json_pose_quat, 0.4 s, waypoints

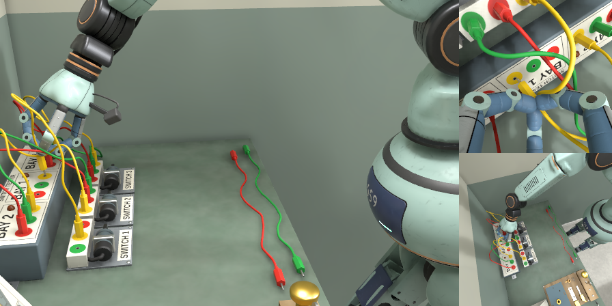R 651 -89 111, 51 27 -82, 67 47 57, 1, tips 0 -7 131, 8 3 133, -9 3 133. Base. Camera 455 749 483, -14 -90 -42, -99 15 0
{"arm": {"position": [0.651, -0.089, 0.111], "rotation": [0.169, 0.448, 0.842, 0.250], "gripper": 0.001, "thumb": [0.000, -0.007, 0.131], "index": [0.008, 0.003, 0.133], "middle": [-0.009, 0.003, 0.133]}, "base": [0.000, 0.000, 0.000]}

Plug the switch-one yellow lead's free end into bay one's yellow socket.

{"arm": {"position": [0.660, -0.095, 0.105], "rotation": [0.160, 0.449, 0.842, 0.254], "gripper": 0.000, "thumb": [0.000, -0.004, 0.129], "index": [-0.001, -0.001, 0.127], "middle": [-0.001, 0.000, 0.127]}}
